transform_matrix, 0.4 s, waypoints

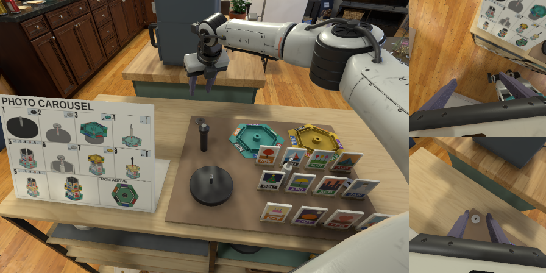R 735 -305 961, 44 -4 -90, -9 -100 0, 52. L 403 362 1175, 0 0 -100, 0 -100 0, 128. Base. Head -26 44. Camera 144 -36 1350, 65 -32 -69, -44 -90 0
right matrix: 0.894 -0.092 0.439 0.735 -0.083 -0.996 -0.038 -0.305 0.441 -0.002 -0.898 0.961; gripper: 0.052
left matrix: 1.000 0.000 0.000 0.403 0.000 -1.000 0.000 0.362 0.000 0.000 -1.000 1.175; gripper: 0.128
base: 0.000 0.000 0.000
head: -0.454 0.767

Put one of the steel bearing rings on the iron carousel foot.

right matrix: 0.894 -0.092 0.438 0.735 -0.083 -0.996 -0.039 -0.304 0.440 -0.002 -0.898 0.828
